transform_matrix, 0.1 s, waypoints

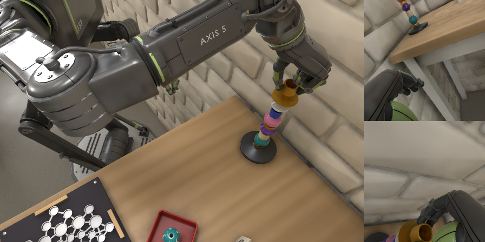R 619 -237 1166, -1 -1 -100, 100 4 -1, 24, tips 15 28 124, 23 66 124, 6 67 124, -10 41 57, -21 40 52. L 288 -7 862, 16 -28 -95, -87 41 -27, 96, tips 15 12 123, 21 -106 124, 4 -106 125, -13 -107 122, -28 -104 102. Base. Camera 434 -613 1553, -6 56 -83, 99 11 1
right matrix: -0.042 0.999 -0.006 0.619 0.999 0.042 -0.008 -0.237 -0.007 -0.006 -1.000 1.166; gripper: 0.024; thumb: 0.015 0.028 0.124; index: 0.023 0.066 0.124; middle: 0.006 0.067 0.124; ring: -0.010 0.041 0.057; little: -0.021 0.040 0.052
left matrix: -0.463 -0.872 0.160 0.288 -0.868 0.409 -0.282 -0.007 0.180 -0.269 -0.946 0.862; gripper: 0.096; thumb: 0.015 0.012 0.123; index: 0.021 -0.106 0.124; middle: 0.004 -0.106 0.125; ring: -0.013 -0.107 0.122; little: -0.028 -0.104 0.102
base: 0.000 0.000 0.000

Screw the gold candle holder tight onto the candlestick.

right matrix: 0.311 0.950 -0.004 0.620 0.950 -0.311 -0.012 -0.238 -0.013 0.000 -1.000 1.166; gripper: 0.009; thumb: 0.016 0.033 0.123; index: 0.023 0.064 0.124; middle: 0.006 0.065 0.124; little: -0.021 0.041 0.051
left matrix: -0.466 -0.871 0.157 0.289 -0.867 0.414 -0.276 -0.007 0.176 -0.265 -0.948 0.862
